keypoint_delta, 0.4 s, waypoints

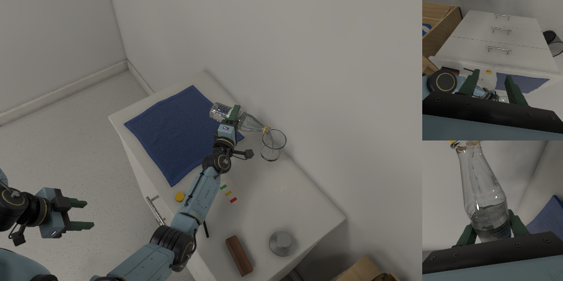R 98 901 701, 35 2 94, 11 99 -6, 59. L -322 833 316, 49 83 26, -46 0 89, 55. Camera 1006, 1 83 55, 100 -1 0

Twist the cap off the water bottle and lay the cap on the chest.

R500496499503503499498495502 L500500500
